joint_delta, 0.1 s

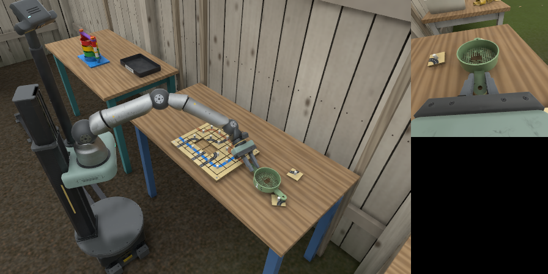R joints -4 68 -37 57 -30 38 -91, 773 -317 828, 27 -80 -54, -95 -32 0, 25. Torso joints 412. Base. Camera 294 -1167 1809, 21 74 -64, 96 -28 0

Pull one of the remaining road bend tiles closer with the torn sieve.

R463471468593495454525475
